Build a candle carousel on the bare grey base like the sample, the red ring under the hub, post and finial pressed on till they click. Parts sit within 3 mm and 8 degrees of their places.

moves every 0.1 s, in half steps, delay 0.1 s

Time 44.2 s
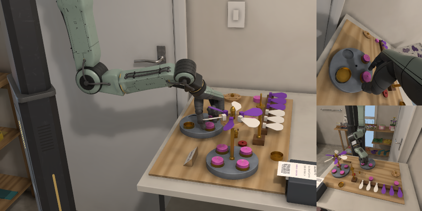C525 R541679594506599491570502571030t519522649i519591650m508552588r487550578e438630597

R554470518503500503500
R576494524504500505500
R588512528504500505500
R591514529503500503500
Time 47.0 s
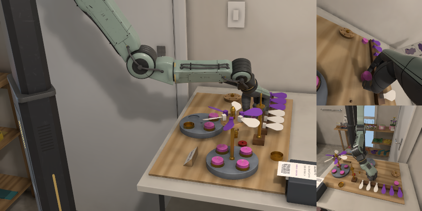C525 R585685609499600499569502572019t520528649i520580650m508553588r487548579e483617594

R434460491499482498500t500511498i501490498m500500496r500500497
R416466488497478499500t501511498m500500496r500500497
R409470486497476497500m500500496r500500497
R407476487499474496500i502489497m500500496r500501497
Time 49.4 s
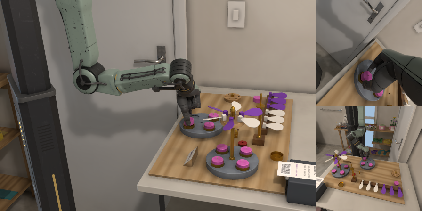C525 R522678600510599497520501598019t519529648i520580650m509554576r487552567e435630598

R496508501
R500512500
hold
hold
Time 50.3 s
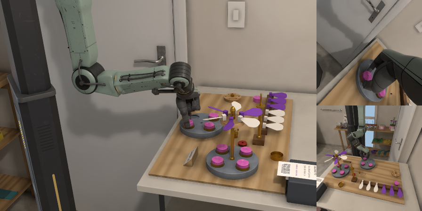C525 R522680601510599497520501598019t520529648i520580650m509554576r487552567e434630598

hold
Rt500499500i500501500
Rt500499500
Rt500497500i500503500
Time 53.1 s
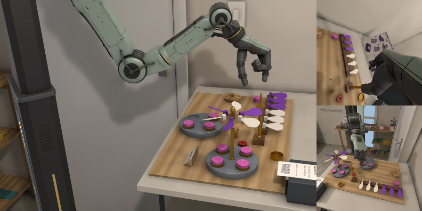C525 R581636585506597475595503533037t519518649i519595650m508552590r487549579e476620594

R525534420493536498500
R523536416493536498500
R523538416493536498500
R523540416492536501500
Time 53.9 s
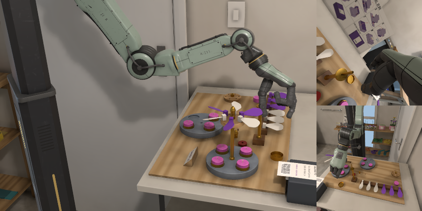C525 R592655551490594469598504479037t519518649i519595650m508552590r487549579e484615588

R502602482496508500500
R498596494
R496576500
R494550500500498500500
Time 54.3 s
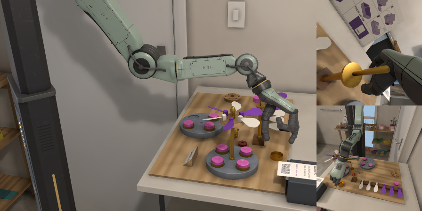C525 R593675547488594468596504473037t519518649i519595650m508552590r487549579e486614587

R496526500
hold
R498504501
hold
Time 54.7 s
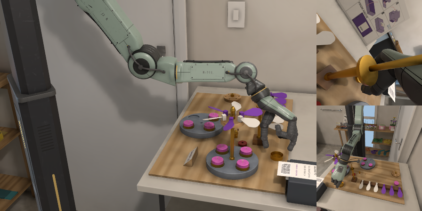C525 R593679547488594468597503474037t519518649i519595650m508552590r487549579e486615587

hold
hold
R498514501t500504500i500497500
R499528503t500506500i500495500
R500534504i500495500
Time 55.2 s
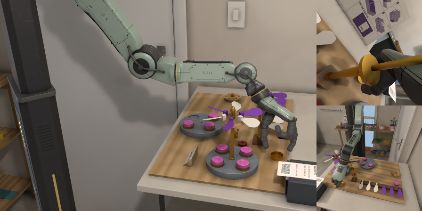C525 R593681547488594468597504474036t519518649i519594650m508552590r487549579e486615587

R501532502t500504500i500495500
R500520500t500504500i500494500
R500506500i500494500
Rt501504500i501494500
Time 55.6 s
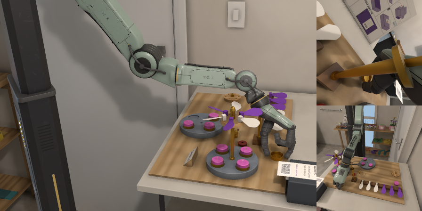C525 R593687547488594468597504474027t519524649i519588650m508552589r487549579e487614587

Rt501504500i501494500
Rt501500500i500498500
Rt500503499i500495499m500500499
R498498501t500507498i501492498m500500497r500500497
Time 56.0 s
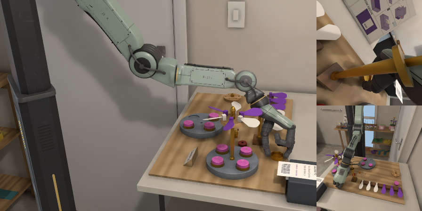C525 R593687547488594468597503474023t519527649i520585651m508552589r487549579e487614587

R498484501t500510498i501489498m500500496
R500462500t500508499i501492499m500500496r500500496
R502434499t500505499i500496499m500500496r500500497
R500412500t501504499m500500496r500500497
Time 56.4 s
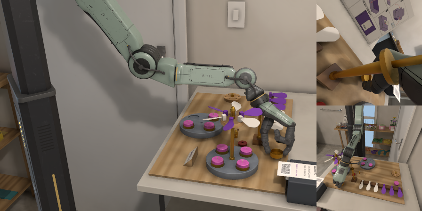C525 R592683547488594467597503474021t519527648i520583650m508552585r487549576e486615587

R497398503t501505499m500500496r500500497
R493396509t501506499i501494499m500500497r500501497
R481402522t500507499i501493499m500500497r500501497
R466412539499498503500t500508499i501492499m500501497r500501497
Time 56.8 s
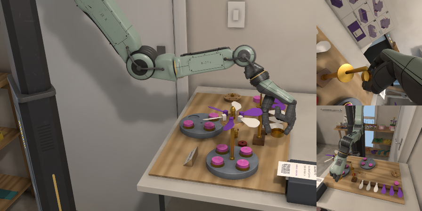C525 R592662548489594468597503475022t520527648i520584650m508552580r487549572e484616588

R450428554497496503500t500509499i501491499m500501497r500501497
R441442564494496502500t501510498i501491498
R437452570494496502500t501511498i501489498m500501498r500501498
R436454572497496503500r500501499
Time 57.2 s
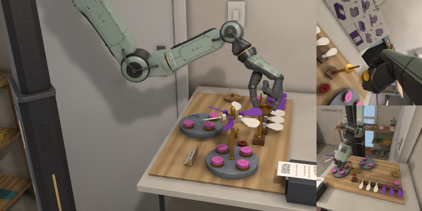C525 R582646559489593465597502477022t519527648i520583650m508553577r487551569e477620593

R434462573497496503500
R433472576497496503500
R432490578497496503500
R431508576495496504500
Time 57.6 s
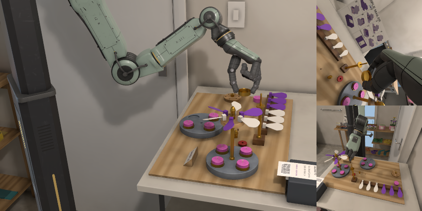C525 R567638575490592462598502481022t519527648i520583650m508554576r487551568e467624599

R432528574495496504500
R437544570496496501500
R442558566496496501500
R445568562
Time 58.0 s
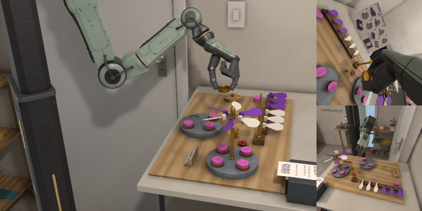C525 R553643591491590458599502484022t519527648i520583650m508554576r487551568e452628602

R448570559499498503500
R448570559498496501500
R447570557498496501500
R447570557498496501500
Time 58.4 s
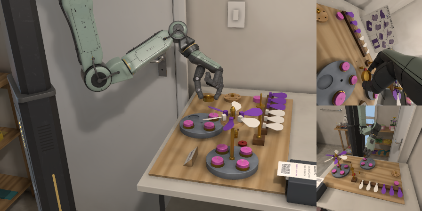C525 R541658604491589456599503486022t519527648i520583650m508554576r487551568e439630601

R452566553498496501500
R461560543
R476546527501498502500
R491528510
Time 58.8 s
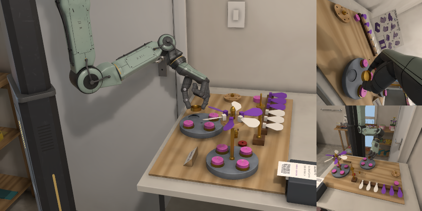C525 R530672616492588454599503488022t519527648i520583650m508554576r487551568e431630598

R499514503
Rt501507499i501493498
Rt501505500i501495499m500500501r500500501
Rm500499503r500499502
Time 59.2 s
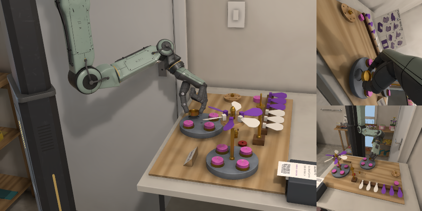C525 R529677617492588454599503489022t519527648i520583650m508554576r487551568e430630598

Rm500499504r500499503
Rt500506499
hold
hold
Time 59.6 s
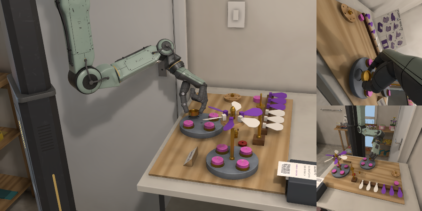C525 R529676617492589454599503489022t520527649i520584650m508553579r487550570e430630598

R501508508
R502518516
R501520514
R502520510
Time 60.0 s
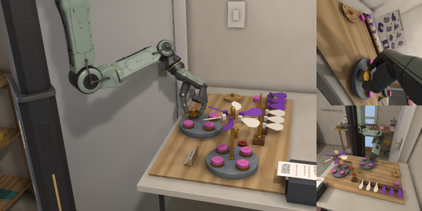C525 R529678619492588454599503489022t519527649i520584650m508553580r487550571e431630598

R501514508500500500500
R500506506
hold
hold
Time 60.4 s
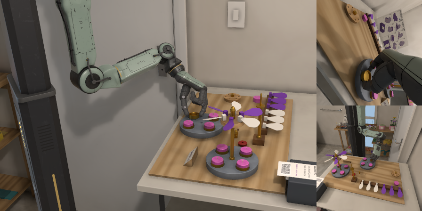C525 R530681621492588454599503489022t519527649i520584650m508553580r487550571e432630599

R501500502t500504499i500496499m500500501r500500501
Rt500501500i500499500
R501500502t500499500i500501500m500500499r500500499
Rm500500499r500500499
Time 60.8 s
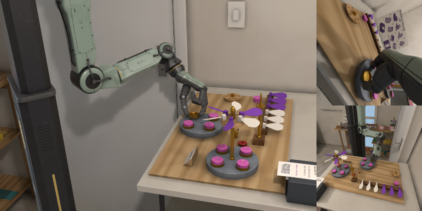C525 R530681621492588454599503489023t519526649i520584650m508553580r487550571e432630599

Ri500501500
Rt500499500i500501500
Rt500497500i500504500m500500502r500499502
Rt501496500i500506500m500499506r500499505
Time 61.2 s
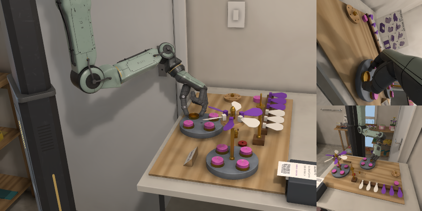C525 R530681621492588454599503489025t519525649i520585650m508553579r487550570e432630599

Rm500500507r500499506
Rm500500507r500499506
R501492502500498500500t500499500
R503476503502494499500t500498500i500501500r500500503
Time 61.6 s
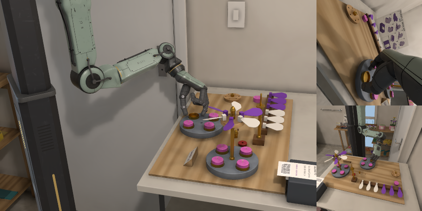C525 R530681621492588454599503489031t520522649i520591650m508553587r487549577e432630599

R521472511508488499500m500500501
R551482527513478499500r500500501
R576492541515472501500m500500501
R589498547517470500500
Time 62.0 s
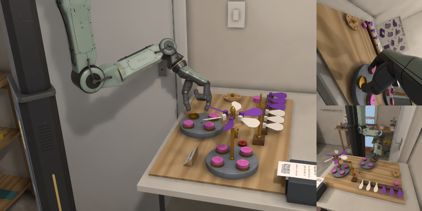C525 R533677623495590457600503496033t520520649i520592650m508552589r487549580e434630600

R594502547518470502500
R594502547518470502500
R594500549520468501500
R594502549520468503500
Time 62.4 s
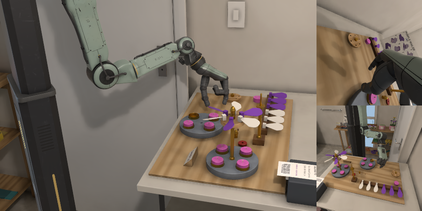C525 R556677635503595470597504522033t520520649i520592650m508552590r487549580e447629606

R595502547519468505500
R596502548517468506500
R591502546517472504500
R581502542515474505500
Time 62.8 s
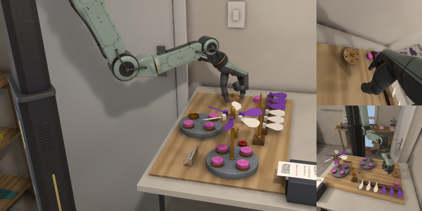C525 R574678645505598482590504543033t520520649i520592650m508552590r487549580e468623611

R570502537513476506500
R562500532513480506500
R551500527510484505500
R546500525508484503500
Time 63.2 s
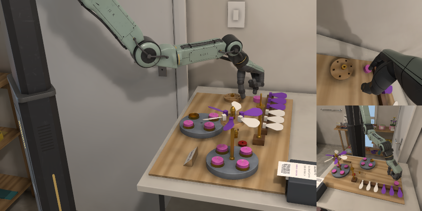C525 R591678654502600492580503559033t520520649i520592650m508552590r487549580e488613614

R540502521508486503500
R532500516505490502500
R519500510503494501500
hold
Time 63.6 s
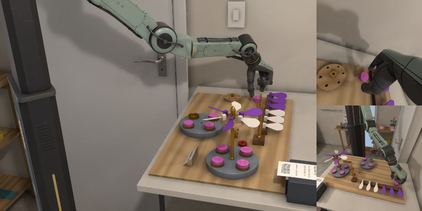C525 R601679659499600498573502568033t520520649i520592650m508552590r487549580e502601616

hold
hold
hold
hold
